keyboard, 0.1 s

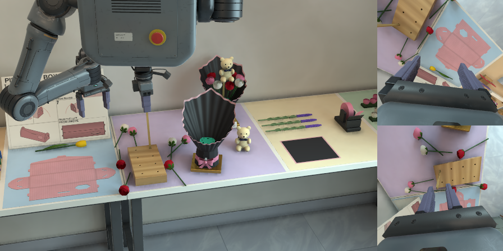R -155 998 1877, 4 100 1, 23 0 -97, 30. L -342 965 1793, 0 100 0, -78 0 -62, 94. Base. Camera 1227, 0 50 87, 100 -1 0

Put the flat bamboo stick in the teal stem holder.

R> f12
